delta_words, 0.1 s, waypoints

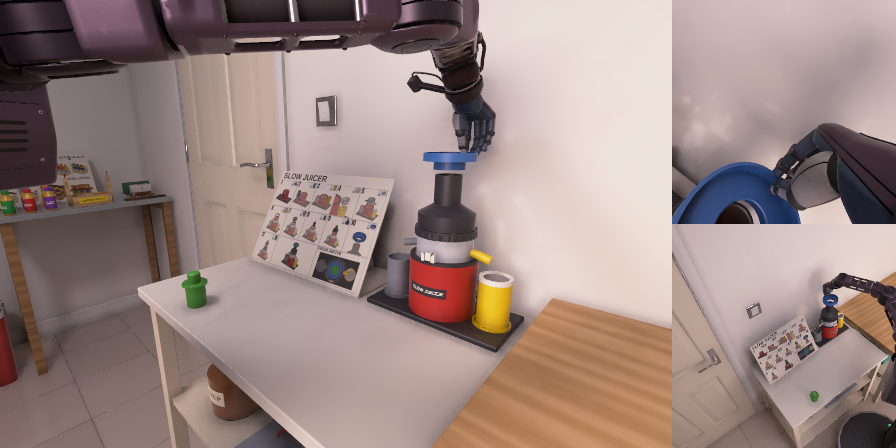R 258 33 708, 2 100 4, 69 -5 72, 0, tips 13 35 104, 18 45 105, 2 42 105, -10 37 101, -23 41 92. Base. Camera 367, 0 24 97, 100 2 0

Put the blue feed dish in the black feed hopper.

R right 2 down 5 tipaway 1t500528483i498479489m503488493r501500500 B500500500
